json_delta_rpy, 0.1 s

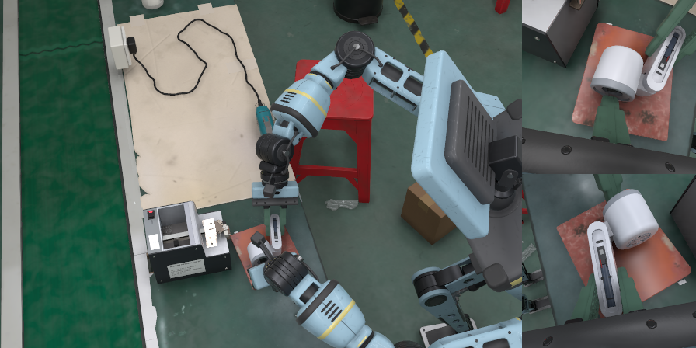R 593 -198 29, 14 55 -82, 98 -17 5, 24. L 640 -97 32, 9 -56 -82, -99 -16 0, 0. Camera 794 661 1416, -12 -60 -79, -97 23 -3

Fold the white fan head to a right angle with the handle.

{"right": {"position": {"x": 0.0, "y": -0.1, "z": 0.0}, "grip": 0.00}, "left": {"position": {"x": 1.8, "y": -2.7, "z": -0.6}, "rotation": {"roll": -0.4, "pitch": 0.1, "yaw": -0.8}}}
